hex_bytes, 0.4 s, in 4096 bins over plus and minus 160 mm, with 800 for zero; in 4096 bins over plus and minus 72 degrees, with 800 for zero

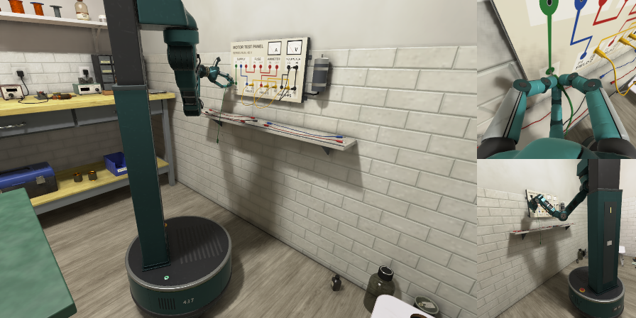R -47 118 1585, 90 41 17, -1 40 -92, 6, tips 0 -8 150, 11 7 151, -12 7 152. Base. Camera 1133, 0 37 93, 100 -1 0

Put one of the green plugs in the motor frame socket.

8047E482B800800800FFF800800800800800800800800800800800800
